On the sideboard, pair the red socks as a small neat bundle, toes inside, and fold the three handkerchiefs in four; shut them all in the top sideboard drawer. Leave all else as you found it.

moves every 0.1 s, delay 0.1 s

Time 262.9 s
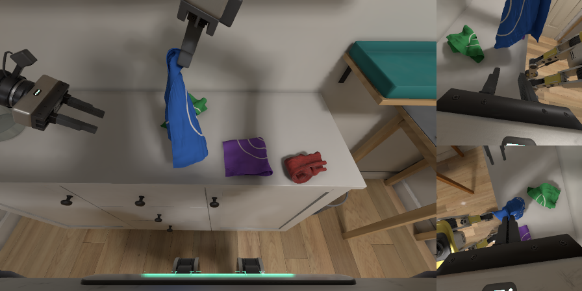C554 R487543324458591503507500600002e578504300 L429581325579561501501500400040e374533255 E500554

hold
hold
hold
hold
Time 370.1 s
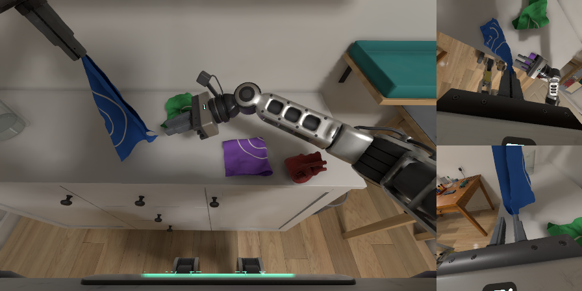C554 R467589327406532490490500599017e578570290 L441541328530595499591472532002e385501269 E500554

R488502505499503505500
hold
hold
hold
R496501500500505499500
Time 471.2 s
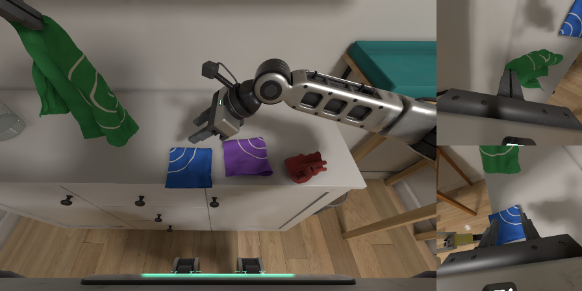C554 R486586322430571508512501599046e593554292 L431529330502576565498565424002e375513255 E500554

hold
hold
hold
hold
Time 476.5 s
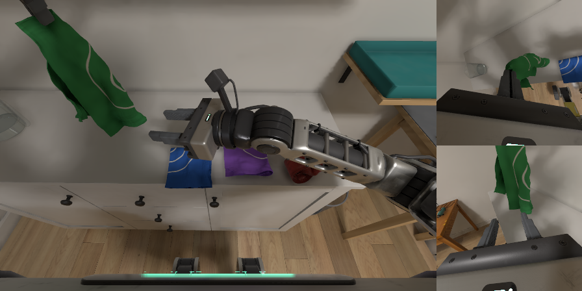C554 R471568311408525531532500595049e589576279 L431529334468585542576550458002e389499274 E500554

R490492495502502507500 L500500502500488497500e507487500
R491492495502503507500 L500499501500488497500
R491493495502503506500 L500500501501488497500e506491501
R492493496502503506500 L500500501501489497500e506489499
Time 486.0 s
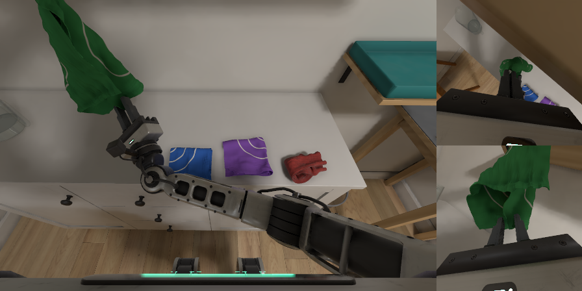C554 R441576338451468581574436520022e536589269 L436519335463588530586521547002e401482274 E500554

hold
R500500500500500500489
hold
hold
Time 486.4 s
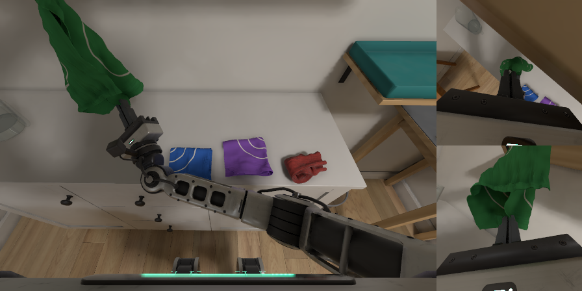C554 R441576338451468581574436520002e536589269 L436519335463588530586521547002e401482274 E500554

hold
hold
hold
R501499500499500499500 L498501500500500499500
R507495499495499494500 L490503497500501498500
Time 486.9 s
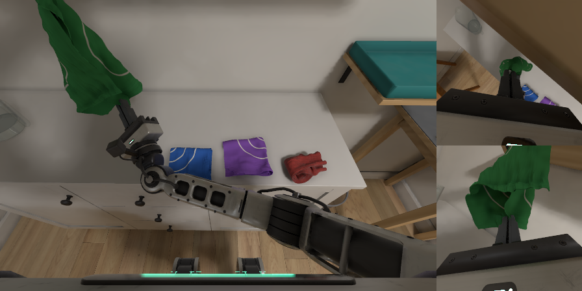C554 R441576338451468581574436520002e536589269 L436519335463588530586520547002e401482274 E500554

R514490498491498490500e520511492 L482506494501503497500
R518485497490497488500e523509496 L477507492502504496500
R518483496490497487500 L477508492501503496500
R517484496490497486500 L476508493501503497500
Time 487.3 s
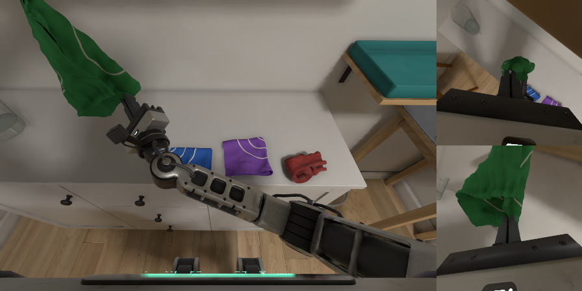C554 R447571337445486582564430531002e542592267 L428521333468589533589515543002e394487269 E500554

R516486496490497486500 L477509493501504497500
R511486496490496486500 L478514492502506497500
R507484497490496487500 L479520492503507497500
R505483497491497488500 L479523492504508497500
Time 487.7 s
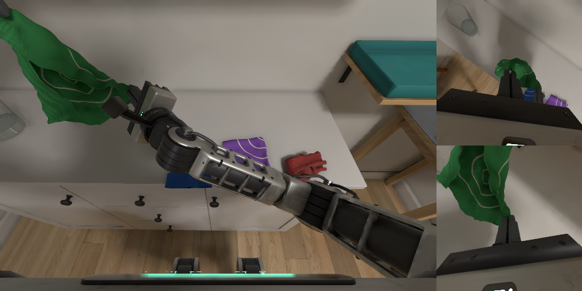C554 R453564335440509580548424544002e550588276 L419526329475589537592510537002e384495262 E500554

R505484497491498488500 L480524492504509496500
R505484497491497488500 L480523491504510496500
R505483497490497489500 L480523491504509497500
R505483497490497489500 L479523492504509497500
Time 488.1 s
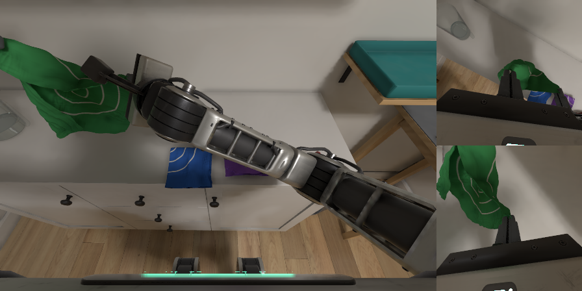C554 R455557334441530575532424556002e550579286 L410537326485588546597503524002e375510251 E500554

R505482497491498488500e491469523 L481524492503509497500
R503480498491499488500e487464522 L493527494504510498500
R501478499491500487500 L506529496506511500500
R500477498492501487500 L512530496507512501500
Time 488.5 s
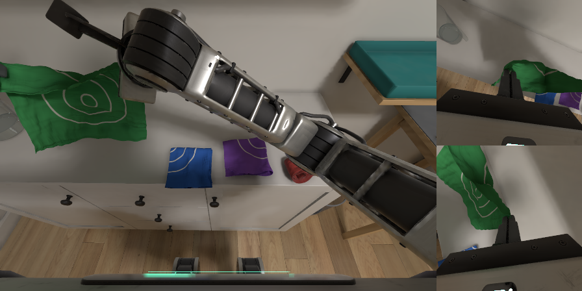C554 R457549333446550568518428567002e545567295 L405548323495585552599499510002e371526239 E500554

R500477498492501487500e479460514 L512531496506512500500e502527479
R499477498492501487500e484454514 L511531496506512500500
R500477498492501488500e486453511 L513529497506512500500
R500482498494502491500e488462506 L516525497507511499500e504514480
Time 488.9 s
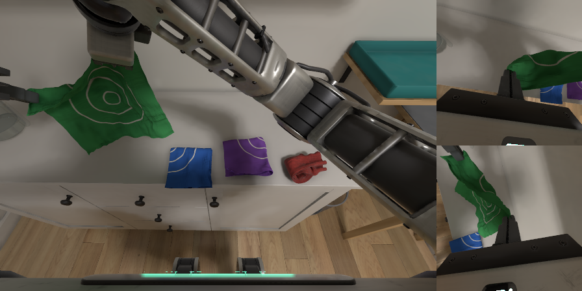C554 R457539332458567562505434575002e537549301 L410561321505580560600500492002e371536230 E500554

R499487498496503493500e490472502 L519520498507511498500e503506483
R498490498497504495500e490477500 L521518499507512498500e502501486
R498491499497504495500e491478499 L521517500508512498500e502499489
R498491499497504495500e491478499 L521517500508512498500e501496490
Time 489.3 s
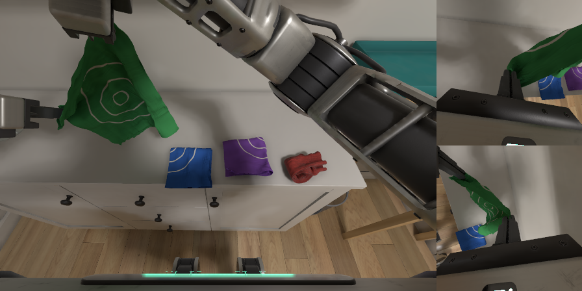C554 R456533331468575559503439579002e532536303 L418570321517573567597499476002e373540223 E500554

R498491498497504496500e492480498 L520516499507511498500e500494493
R499493499498502498500 L512511499504507499500
L504505499
R501498501
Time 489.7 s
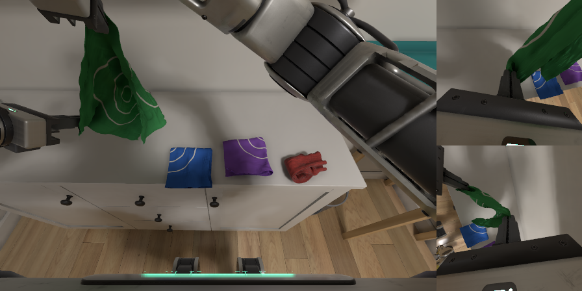C554 R455530330475579556502442582002e529528302 L425575321528566570593500463002e373538220 E500554

hold
hold
L498502500
hold
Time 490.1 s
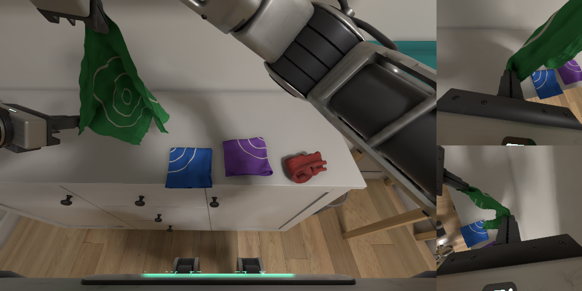C554 R455530330475579556502442582002e529528302 L425575321528566570593500463002e373538220 E500554

hold
hold
hold
hold
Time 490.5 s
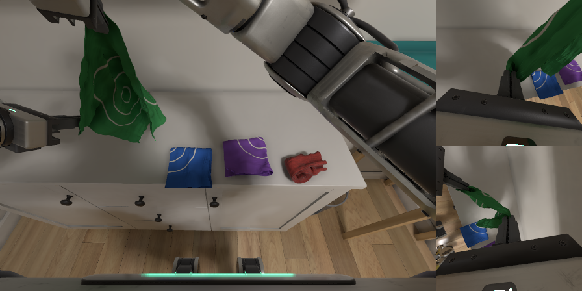C554 R455530330474579556502442582002e529528302 L425575321528566570593500463002e373538220 E500554

hold
hold
hold
hold
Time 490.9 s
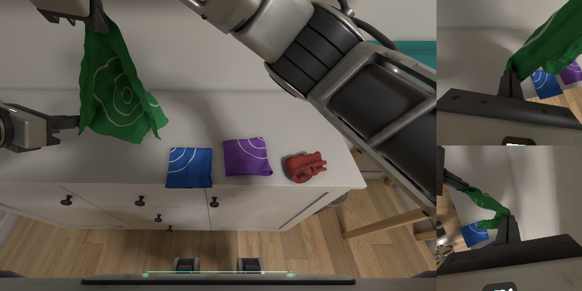C554 R455530330474579556502442582002e529528302 L425575321528566570593500463002e373538220 E500554

hold
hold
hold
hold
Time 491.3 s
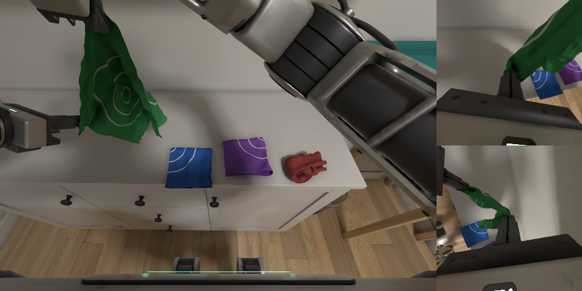C554 R455530330474579556502442582002e529528302 L425575321528566570593500463002e373538220 E500554

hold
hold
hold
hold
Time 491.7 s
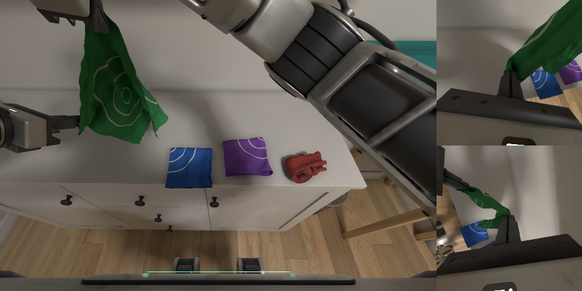C554 R455530330474579556502442582002e529528302 L425575321528566570593500463002e373538220 E500554

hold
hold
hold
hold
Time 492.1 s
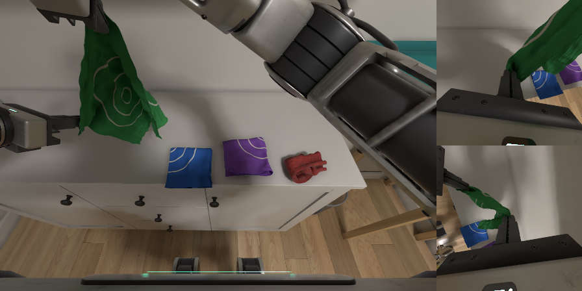C554 R455530330474579556502442582002e529528302 L425575321528566570593500463002e373538220 E500554

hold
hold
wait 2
L498502500499499500513
hold
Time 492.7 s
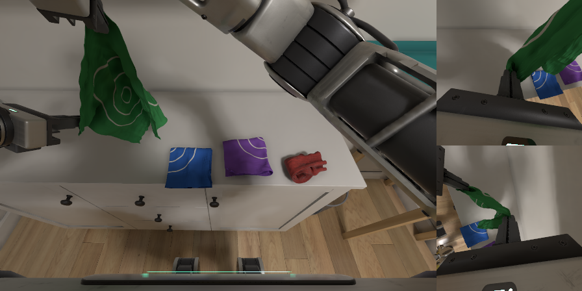C554 R455530330474579556502442582002e529528302 L425575321528566570593500463002e373538220 E500554

L498502500499500501500
hold
L500500500500500500515
hold
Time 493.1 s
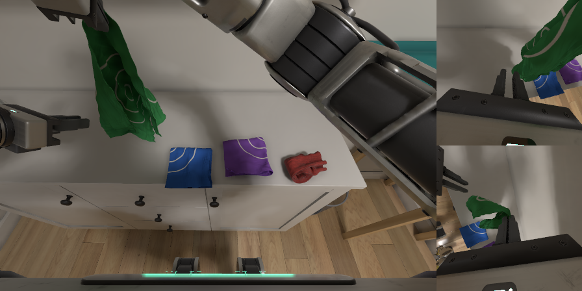C554 R456530330474578557503442581002e529528302 L425575321528566569593500463015e373538220 E500554

hold
hold
L498498499501501500510
L494494495504505498500
